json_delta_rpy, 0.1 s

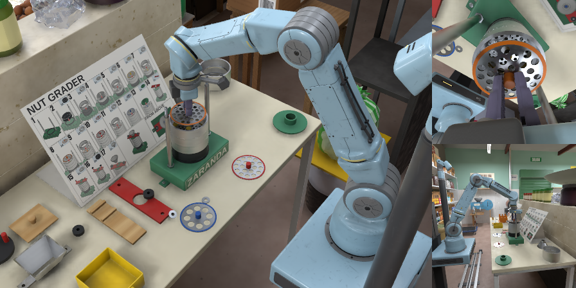R 549 85 197, 0 0 -100, 82 -58 0, 13. Base. Camera -159 844 1091, 45 -55 -70, -78 -63 0

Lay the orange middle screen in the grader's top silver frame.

{"arm": {"position": {"x": 0.2, "y": -0.1, "z": -1.7}, "grip": 0.00}}
